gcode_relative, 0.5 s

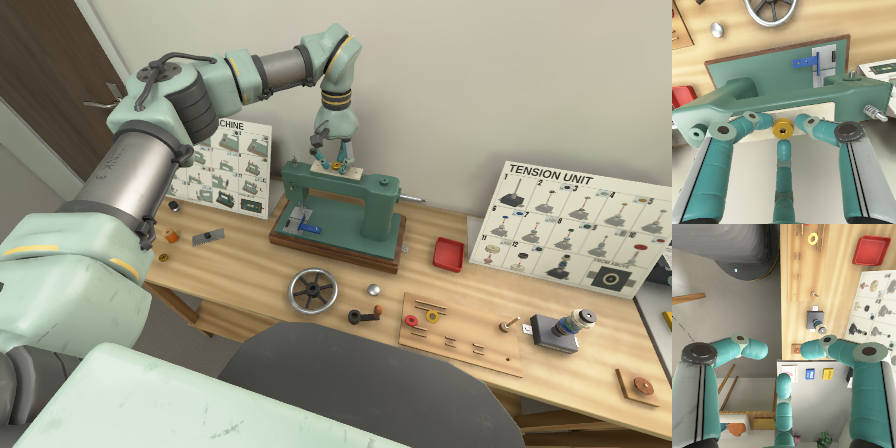R 304 -350 397, 0 0 -100, 86 -51 0, 40, tips 0 -28 133, 24 14 133, -24 14 133. L 610 164 280, 0 0 -100, -35 94 0, 30, tips 0 23 146, 20 -11 147, -20 -12 146. Base. Head 16 51. Camera 100 19 694, 61 17 -77, 27 -96 0

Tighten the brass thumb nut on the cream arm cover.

T1 G91 G1 X0.0 Y0.0 Z0.0 A0.0 B0.0 C0.0 S40.3
T2 G91 G1 X-0.5 Y0.5 Z-0.2 A0.1 B0.0 C12.8 S18.3
T2 M100 (thumb) 0.0 -7.7 0.0
T2 M100 (index) -3.5 1.3 0.2
T2 M100 (middle) 6.5 4.0 0.1
